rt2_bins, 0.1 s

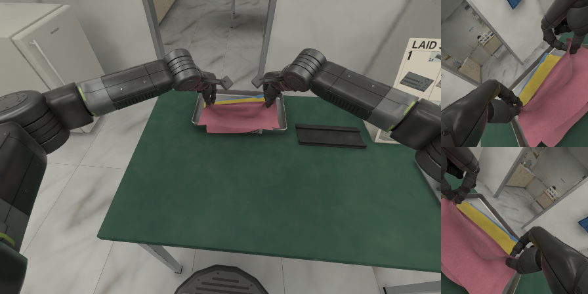R 648 -94 79, 12 0 -99, 95 30 11, 8, tips 18 33 126, 19 45 116, 3 67 123, -10 40 66, -22 39 59. L 627 102 80, 12 0 -99, -97 21 -12, 0, tips 16 -45 124, 27 -54 127, 4 -55 123, -10 -43 56, -22 -42 51. Base. Head 6 49. Camera 95 8 515, 62 6 -78, 10 -100 -1

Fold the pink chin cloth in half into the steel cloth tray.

0 132 128 126 127 127 128 255 128 128 128 128 128 128 128 128 128 128 128 128 128 128 128 131 128 126 128 127 128 255 128 128 128 128 128 128 128 128 128 128 128 128 128 128 128 128 128 128 128 128
